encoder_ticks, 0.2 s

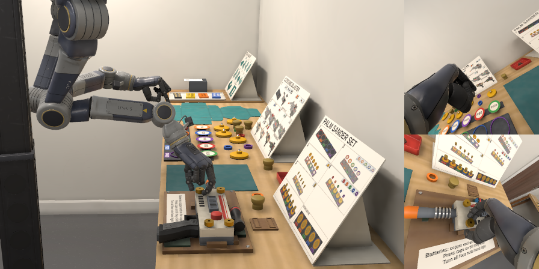R joints 67 -30 -58 99 -52 -55 47, 383 -201 62, -1 0 -100, 68 -73 -1, 31, tips 15 24 124, 24 70 125, 6 70 125, -10 40 66, -22 39 59. L joints 26 -20 16 112 79 -58 -79, 408 276 220, 62 -17 -76, -74 20 -65, 0, tips 21 -44 80, 17 -48 125, 6 -44 74, -10 -40 66, -22 -39 59. Torso joints 797. Base. Camera -35 -1525 614, 30 92 -27, 95 -30 1
2814,1707,1392,3172,1460,1423,2587,31,15,24,124,24,70,125,6,70,125,-10,40,66,-22,39,59,2344,1818,2232,3325,2941,1392,1154,0,21,-44,80,17,-48,125,6,-44,74,-10,-40,66,-22,-39,59,797,0,0,2048

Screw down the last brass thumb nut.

2624,1764,1583,3228,1757,1492,2227,31,15,24,124,24,70,125,6,70,126,-10,41,65,-22,39,59,2344,1819,2232,3325,2941,1392,1155,0,21,-44,81,17,-48,124,6,-44,75,-10,-40,66,-22,-39,60,797,0,0,2048
